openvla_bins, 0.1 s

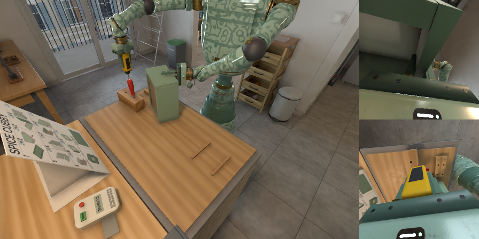R -310 -324 1000, -2 73 68, 60 -53 59, 42. L -86 -236 917, -100 5 -5, 0 -73 -68, 16. Base. Camera 704, -1 -73 -68

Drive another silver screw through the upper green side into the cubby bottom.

142 123 141 128 123 124 73 128 128 128 128 128 128 1 128 128 128
